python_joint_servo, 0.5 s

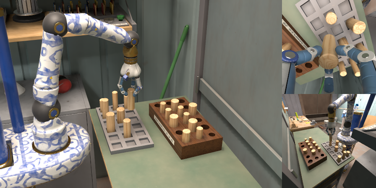R joints -25 8 -17 108 3 65 -110, 442 62 219, -1 0 -100, -45 89 1, 28, tips 0 -23 146, 19 11 146, -19 11 146. Torso joints 591. Base. Camera -35 -1300 989, 32 82 -48, 93 -36 0
arm.servo_j([-0.428, 0.143, -0.298, 1.887, 0.052, 1.127, -1.924])
arm.gripper.move(0.028)
arm.move_thumb(0.000, -0.023, 0.146)
arm.move_index(0.019, 0.011, 0.146)
arm.move_middle(-0.019, 0.011, 0.146)
torso.move(0.591)
base.move(0.000, 0.000, 0.000)

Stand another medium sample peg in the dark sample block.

arm.servo_j([-0.267, 0.369, -0.422, 1.565, 0.154, 1.243, -2.237])
arm.gripper.move(0.014)
arm.move_thumb(0.000, -0.013, 0.142)
arm.move_index(0.006, 0.003, 0.139)
arm.move_middle(-0.007, 0.004, 0.140)
